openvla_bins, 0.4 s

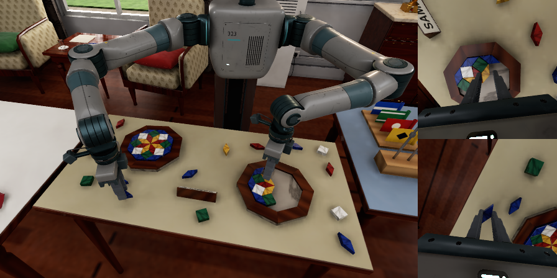R -278 170 750, 0 73 68, -19 -67 72, 23. L 207 114 807, -1 73 68, 47 -60 65, 32. Base. Camera 695, 1 -73 -68

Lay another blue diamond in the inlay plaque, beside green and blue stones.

200 126 118 128 125 126 2 128 108 145 128 115 115 80 128 128 128
